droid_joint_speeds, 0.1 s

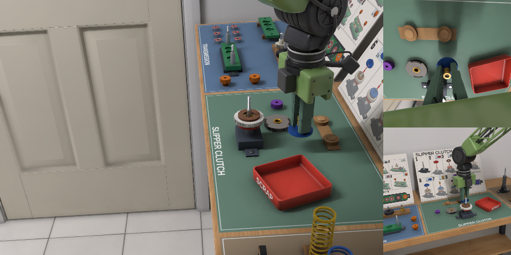R joints -3 51 76 0 53 -167, 1021 50 39, 0 0 -100, -17 -99 0, 17. Torso joints 568. Camera 512 -548 534, 36 77 -53, 89 -46 -6

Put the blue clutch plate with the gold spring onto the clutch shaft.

[-0.08, -0.26, 0.12, 0.00, 0.13, 0.08, 0.93, -0.001]
